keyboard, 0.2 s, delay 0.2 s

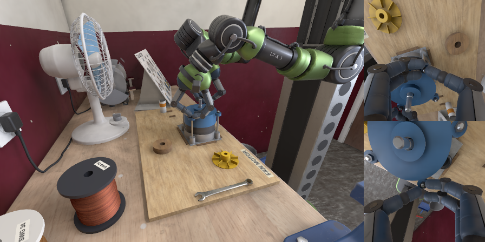R 85 214 581, 4 100 -3, -78 5 63, 3, tips 0 -13 128, 12 10 131, -12 6 129. L 24 215 459, -5 100 1, -99 -5 9, 2, tips 0 10 128, 12 -8 128, -12 -11 130. Base. Camera 322, -2 44 90, 100 3 0

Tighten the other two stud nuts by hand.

R> e2 x3 thumb 0 2 1 index 0 -3 0 middle 0 -3 0 L> e2 x1 thumb 0 1 1 index 0 1 1 middle 0 2 0
